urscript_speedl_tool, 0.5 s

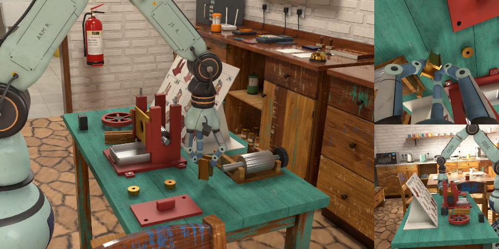R 47 468 1038, 0 100 0, -90 0 43, 14, tips 0 -32 145, 6 4 143, -3 4 145. Base. Camera 540, 1 34 94, 100 -2 0

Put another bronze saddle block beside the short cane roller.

speedl(in_tool([-0.008, 0.020, -0.090, 0.08, -0.01, 1.22]), a=5)
rq_move(191)
set_thumb([0.000, 0.000, 0.000])
set_index([0.000, 0.000, 0.000])
set_middle([0.000, 0.000, 0.000])
set_base([0.000, 0.000, 0.000])
